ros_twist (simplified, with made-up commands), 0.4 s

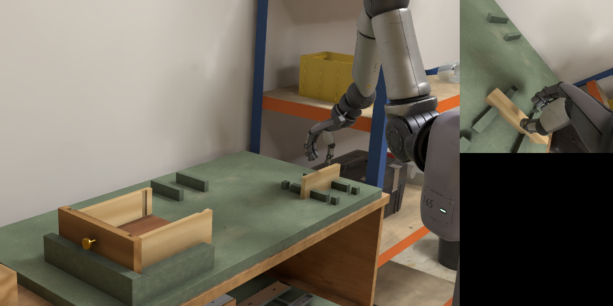R 105 -489 116, 0 4 -100, 46 -89 -3, 36, tips 12 15 105, 18 63 106, 3 64 106, -10 64 102. Base. Camera 884 922 612, -34 -89 -30, -94 34 4

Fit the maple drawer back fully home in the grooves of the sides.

twist: {linear: {x: -0.012, y: -0.002, z: -0.001}, angular: {x: -0.02, y: 0.00, z: 0.03}}
gripper: {position: 0.035}
thumb: {thumb_x: 0.000, thumb_y: 0.000, thumb_z: 0.000}
index: {index_x: 0.000, index_y: 0.000, index_z: 0.000}
middle: {middle_x: 0.000, middle_y: 0.000, middle_z: 0.000}
ring: {ring_x: 0.000, ring_y: 0.000, ring_z: 0.000}
cmd_vel: {linear: {x: 0.000, y: 0.000}, angular: {z: 0.000}}
